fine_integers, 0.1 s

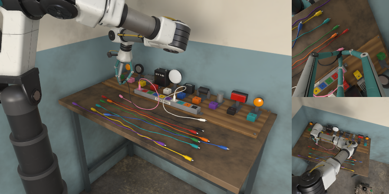R 542 -208 105, 12 21 -97, 99 -8 10, 9, tips 0 -11 198, 10 6 199, -8 5 198. Base. Camera -589 -516 608, 88 13 -46, 14 -99 -1
54215,-20784,10543,-22280,-20811,-3555,858,0,-1083,19833,997,605,19852,-807,518,19838,0,0,0

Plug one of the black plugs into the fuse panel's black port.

51797,-27512,12320,-23108,-20423,-1571,764,0,458,19268,-1004,-894,18851,1142,-657,18869,2,10,1
